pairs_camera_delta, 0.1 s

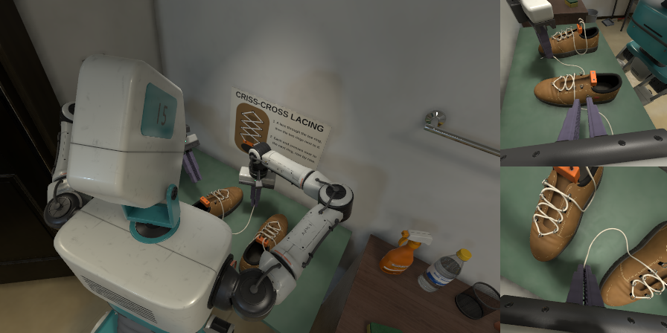R 18 144 1068, -6 73 68, -98 -16 8, 3. L -212 48 1064, 35 92 19, -62 38 -69, 15. Base. Camera 924, 9 -72 -68

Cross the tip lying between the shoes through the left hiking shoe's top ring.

R: position x=-21 y=-15 z=-38 rotation rx=+0.1 ry=-18.2 rz=-18.7 grip=-3 | L: position x=+2 y=+6 z=+2 rotation rx=+0.1 ry=+0.0 rz=-0.1 | base forward=+0 left=+0 turn_left=+0.0
